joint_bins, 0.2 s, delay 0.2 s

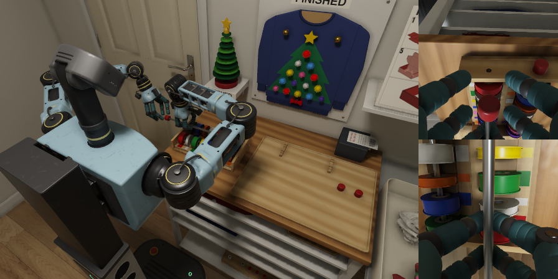R joints 97 13 -90 95 -94 89 80, 456 28 127, 18 1 -98, -98 -3 -18, 0, tips 19 -4 129, 19 5 129, -19 4 129, -19 -5 129. L joints 104 62 -99 111 -66 72 48, 451 163 144, 1 -42 -91, 100 3 0, 29, tips 19 22 131, 19 -23 131, -19 -23 131, -19 23 131. Torso joints 636. Base. Camera -219 -510 802, 63 40 -66, 51 -86 -4

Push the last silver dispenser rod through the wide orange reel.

128 128 128 128 128 128 128 0 128 128 128 128 128 128 128 128 128 128 128 128 128 128 128 128 128 128 128 33 128 126 128 128 129 128 128 130 128 128 127 128 128 128 128 128
